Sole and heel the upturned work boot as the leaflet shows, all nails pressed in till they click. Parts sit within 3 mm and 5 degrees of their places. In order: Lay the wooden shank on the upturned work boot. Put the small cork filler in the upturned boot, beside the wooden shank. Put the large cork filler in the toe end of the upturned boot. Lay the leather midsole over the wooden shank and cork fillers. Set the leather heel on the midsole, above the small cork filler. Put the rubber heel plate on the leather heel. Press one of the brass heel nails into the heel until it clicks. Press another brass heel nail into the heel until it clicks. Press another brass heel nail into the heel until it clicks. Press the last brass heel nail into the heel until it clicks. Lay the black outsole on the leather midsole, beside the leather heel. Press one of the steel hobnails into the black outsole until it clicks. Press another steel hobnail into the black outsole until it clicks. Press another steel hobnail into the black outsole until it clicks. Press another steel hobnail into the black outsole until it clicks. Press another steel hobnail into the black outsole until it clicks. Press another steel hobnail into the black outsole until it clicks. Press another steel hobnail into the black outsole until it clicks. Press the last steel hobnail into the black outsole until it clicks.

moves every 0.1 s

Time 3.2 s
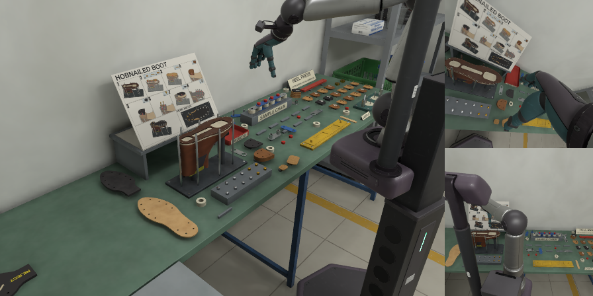C530 R532601563500600500446500584096t515488623i521606624m504606625r487607622l472604602e636535525

R502499500
R502498500
R502494500e500495500
R501488500e500488500
R501481500e500481500
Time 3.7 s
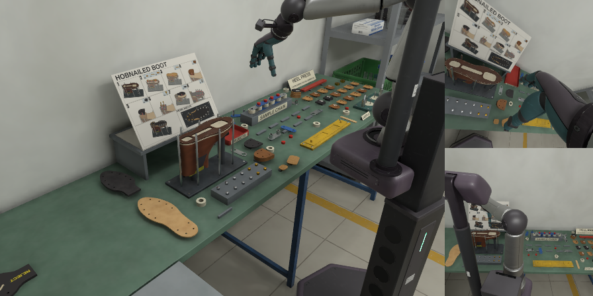C530 R532599563500600500446500584096t515488623i521606624m504606625r487607622l472604602e636533525

R502475500e500476500
R502469500e501474500
R502467500e501473499
R501469500e500473500
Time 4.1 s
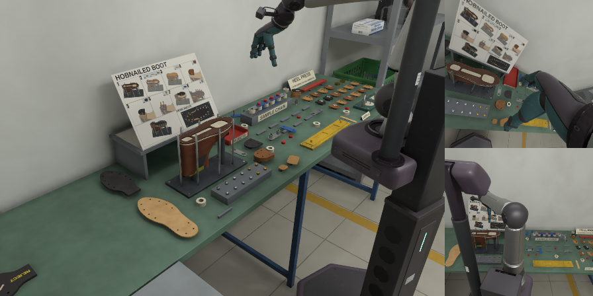C530 R532590563500600500446500584096t515488623i521606624m504606625r487607622l472604602e636525524

R501471501e500473500
R501472501e500473500
R502473501e500473500
R502473500e500473500
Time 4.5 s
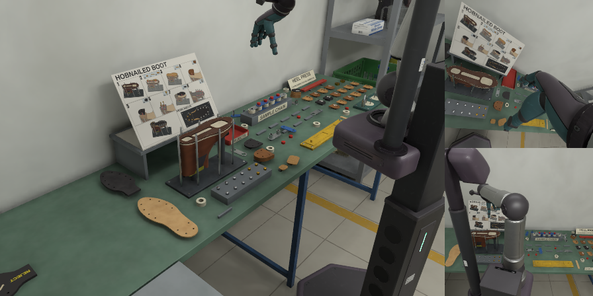C530 R532581563500600500446500584096t515488623i521606624m504606625r487607622l472604602e636516524

R502472500e500473500
R502473500e500473500
R502472500e500473500
R502473500e500473500
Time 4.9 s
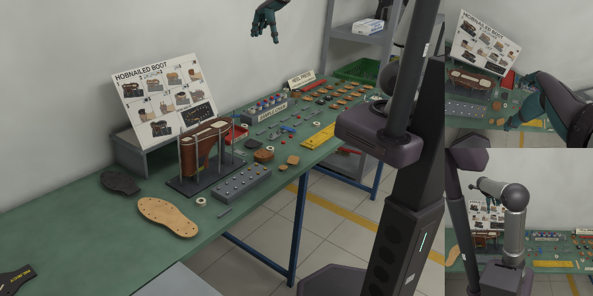C530 R532572563500600500446500584096t515488623i521606624m504606625r487607622l472604602e636507524

R501472500e500473500
R501473500e500473500
R501473500e500473500
R502474500e500473500
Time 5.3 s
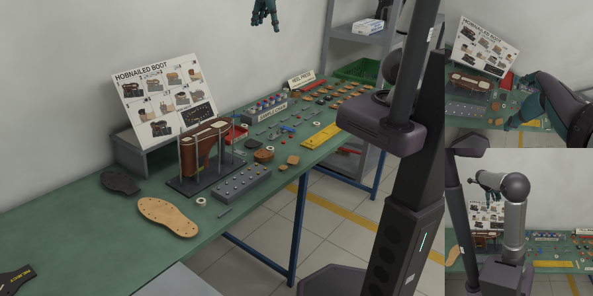C530 R532563563500600500446500584096t515488623i521606624m504606625r487607622l472604602e636498524

R502473501e500473500
R502473501e500473500
R502473501e500473500
R502476500e500473500
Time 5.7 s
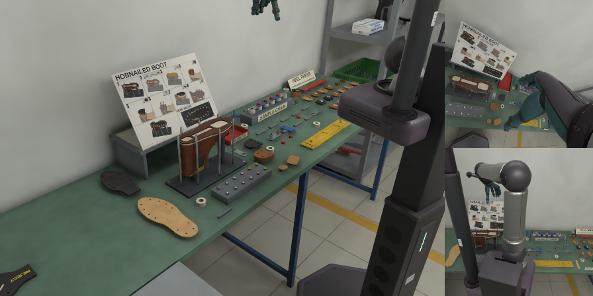C530 R532554563500600500446500584096t515488623i521606624m504606625r487607622l472604602e636489524

R502482500e499476501
R502489500e499484501
hold
hold
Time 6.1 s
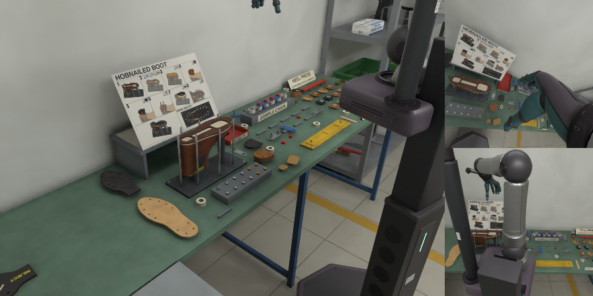C530 R532550563500600500446500584096t515488623i521606624m504606625r487607622l472604602e636483525

hold
B500499502
B502495512
B505487529
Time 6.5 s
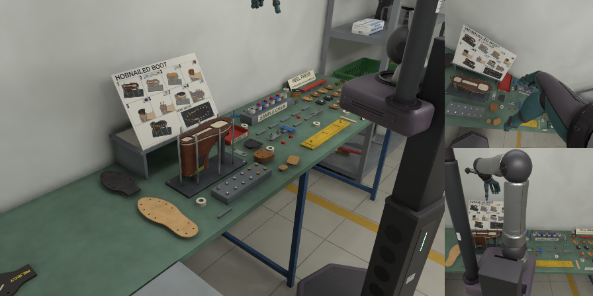C530 R531550561500600500444500583096t515488623i521606624m504606625r487607622l472604602e636483525

B508479546
B511474558
B512472562
B511474558
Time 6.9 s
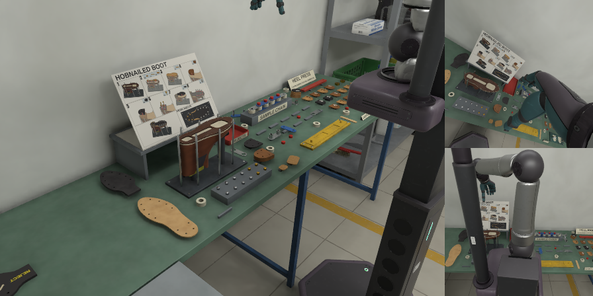C530 R532549553500600500431500572096t515488623i521606624m504606625r487607622l472604602e640483533

B508479546
B505487530
hold
hold
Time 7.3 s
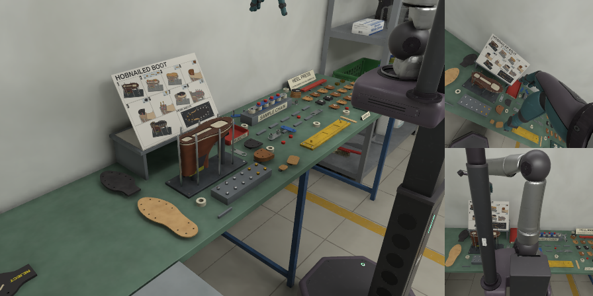C530 R532550549500600500426500567096t515488623i521606624m504606625r487607622l472604602e642483539

hold
hold
hold
hold
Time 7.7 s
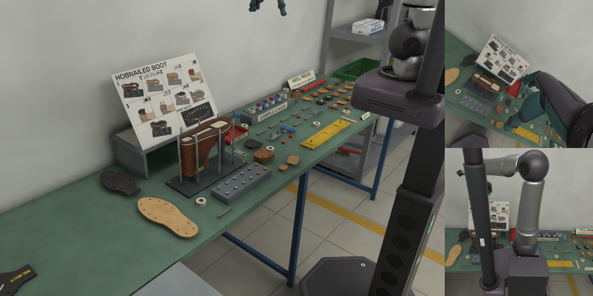C530 R532550548500600500426500567096t515488623i521606624m504606625r487607622l472604602e642483538

hold
hold
hold
Rm500497500
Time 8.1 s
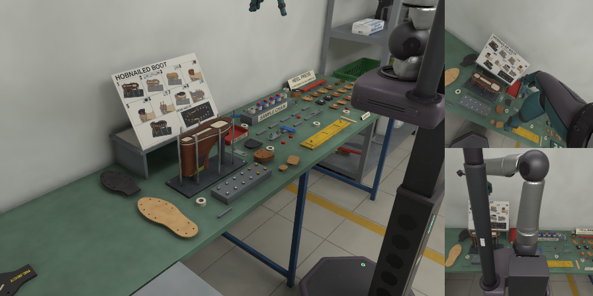C530 R532550548500600500426500567096t515488623i521606624m504606625r487607622l472604602e642483538

Ri498500500m500480498r500487501l500497502
Ri496500500m501453483r500460494l502476507
Ri495500500m502445459r502440468l506444494
Rm502463455r503451451l507441464
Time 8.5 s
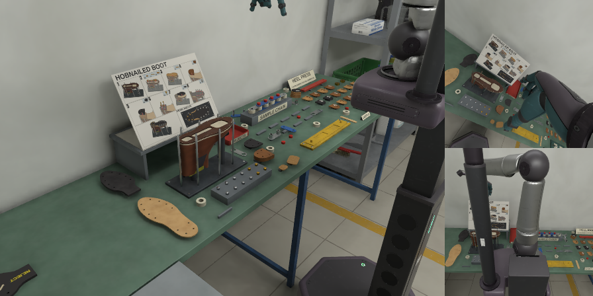C530 R532550548500600500426500567074t515488623i517605624m505549595r488550601l476558604e642483538

Ri498500500m501487469r502478455l504465454
Rr501496477l501493469
Rl500501487
R502500501t500502501i500498501r500501497
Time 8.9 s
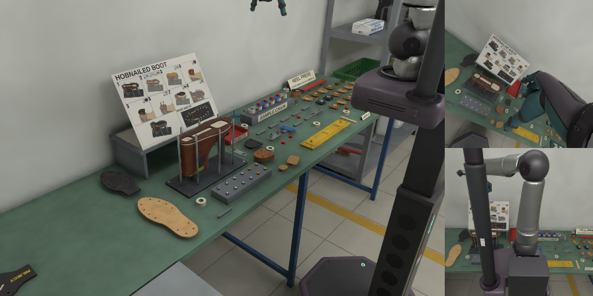C530 R532550548500600500426500567072t515488623i515605624m506544575r490540567l478539561e642483538

R508504508500501500500t500512501i500489501
R516511517500503500500i500488501
R527520529500505500500t500512501i500488498
R536527538500507500500i500488488
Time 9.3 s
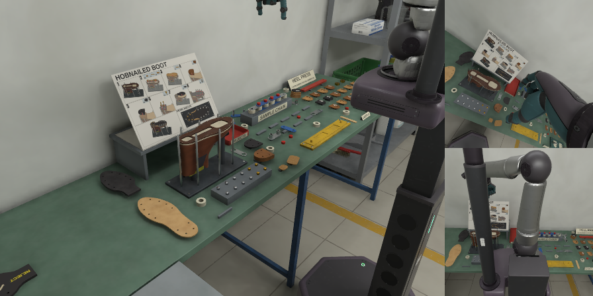C530 R537554554500600500428500570049t515502625i515589624m506544575r490540566l478539560e645483537

R542532544500508500500t500504497i501487483
R544534546500509500500t500506492i501490486
R545534547500509500500t500511485i501490494
R545534548500509500500t501510485i501490499
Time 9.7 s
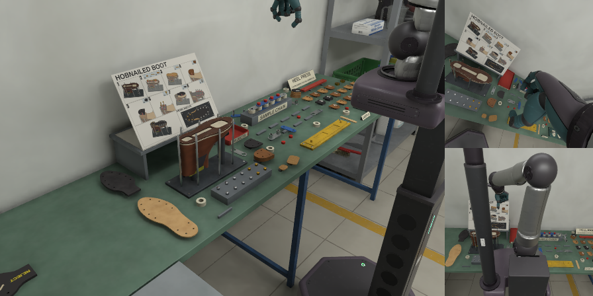C530 R551565570500600500435500576031t516513614i517573608m506544575r490540566l478539560e652484534

R545534548500508500500t501510490i501495500
R544534547500508500500t501510496i500496500
R544534547500509500500t501510498
R544535547501509500500t500502498i501495498m500500499l500500499
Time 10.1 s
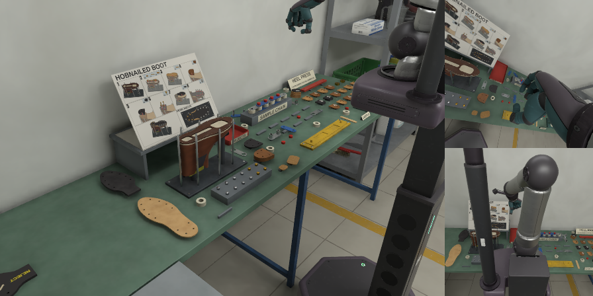C530 R565577586500600499443501582016t517525607i517568608m506544574r490540566l478539560e655485531

R544535547501509500500t499495500i500499500m501500500
R544535547501509500500t500501500
R544534547500509500500
R544535547500509500500
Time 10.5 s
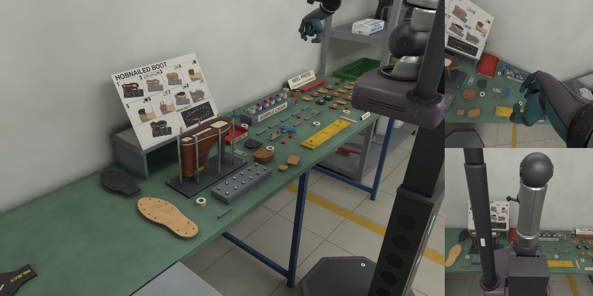C530 R579588601500600500452500588015t517525606i517567608m507544574r490540566l478539559e649484532

R544535547500509500500t500504499i501495498m499500499
R544534548501509500500t500499500i500500499m499500500
R545534547501509500500t500500501i500501500
R545534547501509500500t500500501
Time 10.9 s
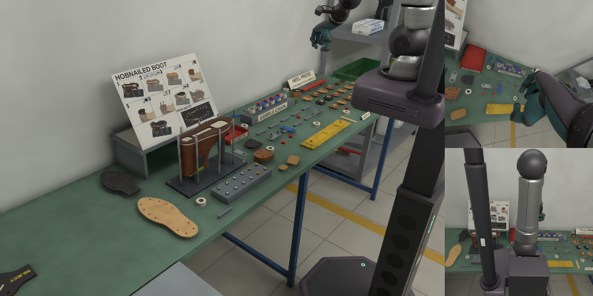C530 R592600617500600500461500592014t517526607i517567607m506544574r490540566l478539559e638483540

R545534548500512500500t500501500
R545533548500516500500
R545533549500520500500e460516552
R545533548501521500500e461520553
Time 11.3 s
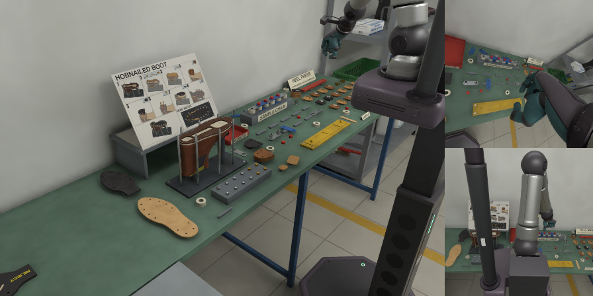C530 R606612633499600499478501598013t517527606i517567607m506544574r490540566l478539559e625486557

R545533548501522499500e465525555
R545534547501521499500e470528555
R544534547501521499500
R544534546501521500500
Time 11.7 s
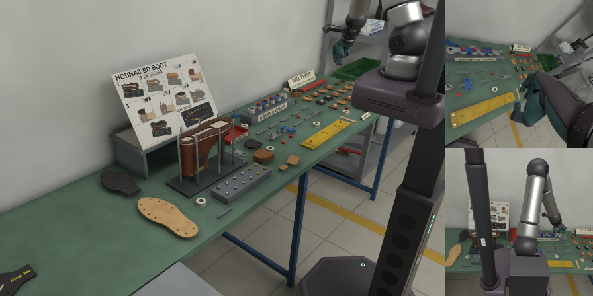C530 R621623649500600499503501600013t517527606i517567607m506544574r490540566l478539559e615495575

R544534546501522500500
R544534546501522500500
R544534546501522500500
R543534546500521500500
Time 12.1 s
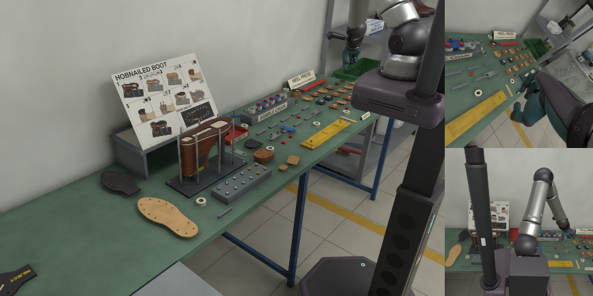C530 R635635665500600500527500596013t517527606i517567607m506544574r490540566l478539559e611507592

R544535546500521500500
R543535546500521500500
R543535546501521500500
R543534545501522500500
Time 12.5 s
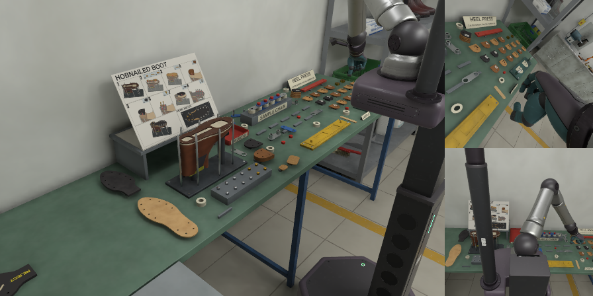C530 R649647681499600499550501587013t517527606i517567607m506544574r490540566l478539559e613523607

R543533545501522499500
R542532544501521499500
R535528538501517499500
R528522529501513500500
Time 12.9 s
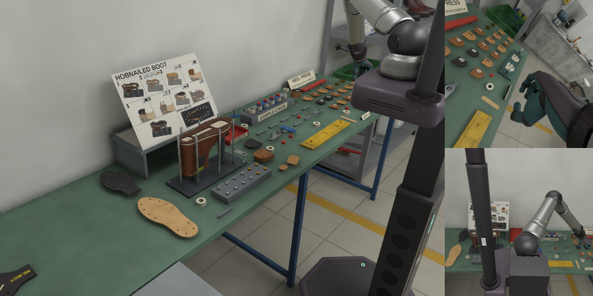C530 R662658696500600500568500573013t517527606i517567607m506544574r490540566l478539559e616541618

R517513517500508500500
R509506507500505500500
hold
hold
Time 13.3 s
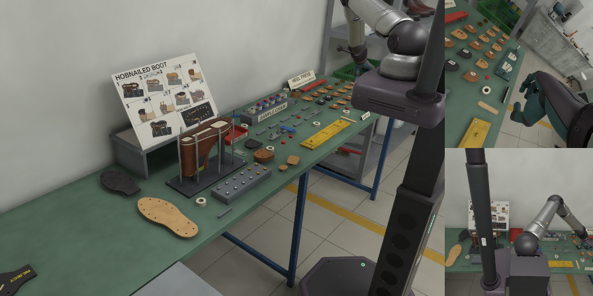C530 R665660699500600499572501569013t517527606i517567607m506544574r490540566l478539559e618548620

hold
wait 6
R500498498
R500497498
hold
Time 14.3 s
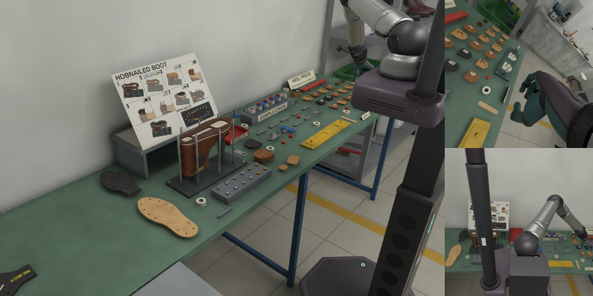C530 R665660699500600500572500569013t517527606i517567607m506544574r490540566l478539559e618548620

hold
hold
R494512497498500503500t500498500i499503500
R488527496495501506500t499487503i498514504e517512507
R479544495491501510500t498483512i497521516e525523511
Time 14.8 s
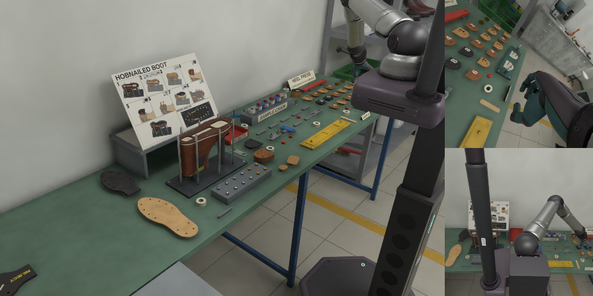C530 R663663699497600497572504569020t517522608i516572609m506544574r490540566l478539559e619549621

R474554495489501513500t499482516i499516516
R471561494487501514500t501488512
R471561494488502515500t500494506i500503503
R476550495490502512500t500498502i500502501
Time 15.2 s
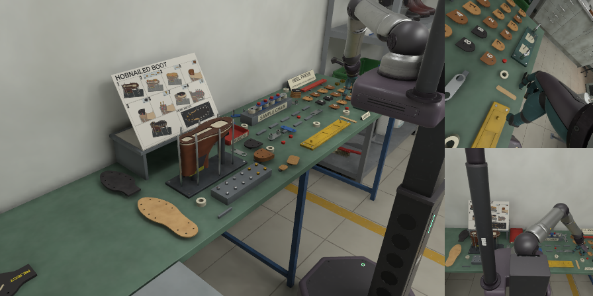C530 R653682697483597483571524566048t516504624i515589625m506544574r490540566l478539559e629562625

R482537496493501509500
R489520497496500506500t499499500
R495509498498500503500
R498502499
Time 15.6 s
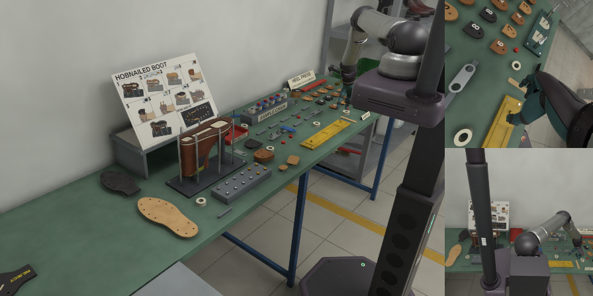C530 R648692696475594477570534563049t515503625i515591625m506544574r490540566l478539559e633571626

hold
hold
hold
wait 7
R500512497
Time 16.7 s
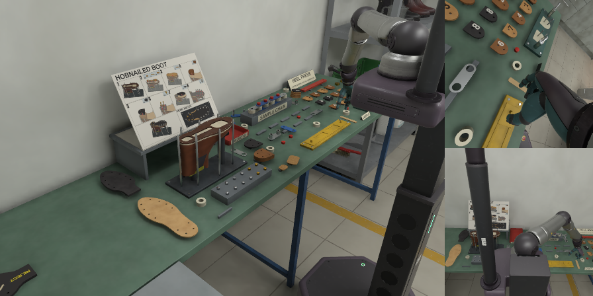C530 R648692696475594477570534563049t515503625i515591625m506544574r490540566l478539559e633571626

R500525495
R500535494
R501534496
R502526501
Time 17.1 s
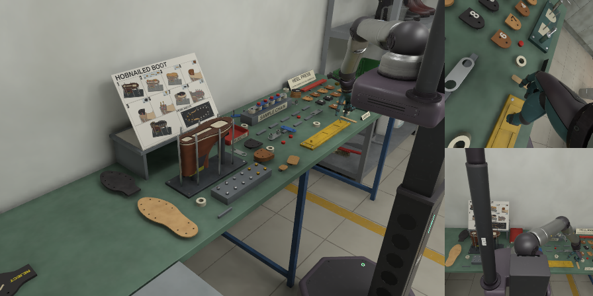C530 R648703695475594477570535563049t515503625i515591625m506544574r490540566l478539559e634580626

R504516506
R505507510
R505500511
R504491505
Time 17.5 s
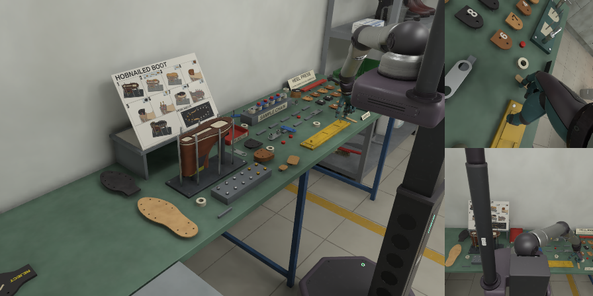C530 R650706698475594477570534563049t515503625i515590626m506544574r490540566l478539559e636588624

R504483501501500499500t500502499i500498496
R509481500504503494500t502508493i501489483
R515485502508506489500t501512484i501489483
R521492504511508485500t500510484i501491488
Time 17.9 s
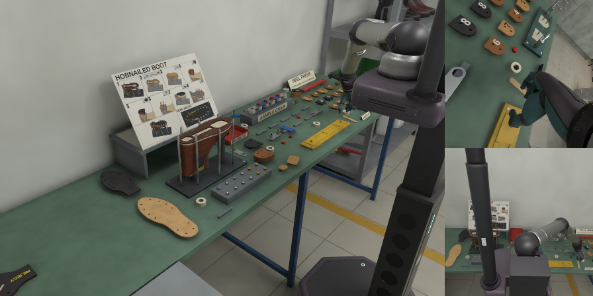C530 R653701699481597483574526562032t516514613i516578609m506544574r490540566l478539559e633583625

R523495506513509483500t500509489i501490497
R522497506513508484500t501510496i501493500
R519497506511507486500t501506499i501495500
R513497504508505490500t500502500i500496500
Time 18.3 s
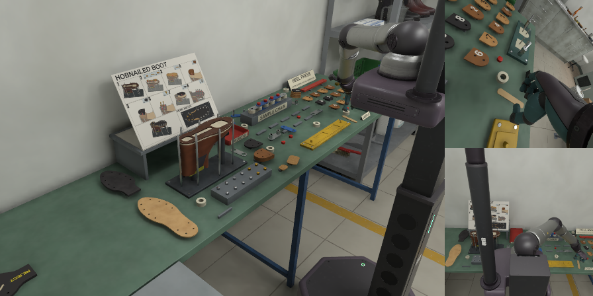C530 R661700702497600497582504557018t517523607i517569608m506544574r490540566l478539559e623587623

hold
Rt500500499
Rt500503500
Rt500501499i500498499
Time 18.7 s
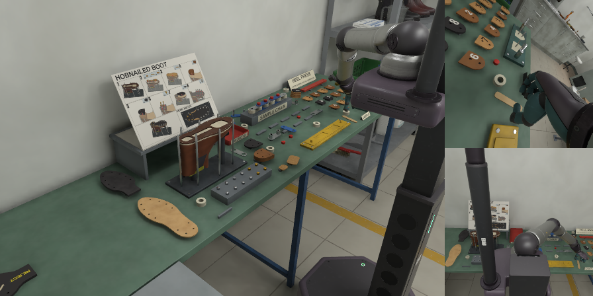C530 R662700703500600500583500555016t517525606i517567608m506543574r490540566l478539559e620589622

Rt500505499i501494498m500500498r500500498l501501499
Rt500501499i500498499m501500500r500499500l501500500
Rt501505499i501496498m500500498r500500499l500500499
Rt500500501i499503501m500500501r500500501l500500501
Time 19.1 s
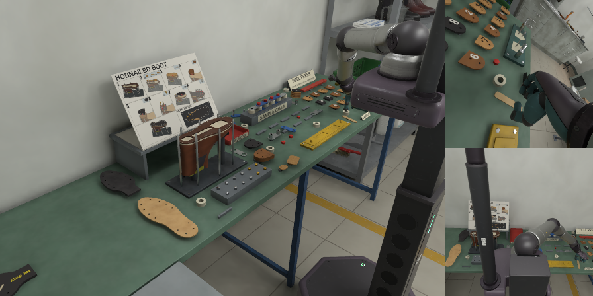C530 R662700703500600500583500555010t517528605i518563606m506543572r490540565l479539559e620589622

Rt500499501
Rm500500502
hold
R500506498
R501519498
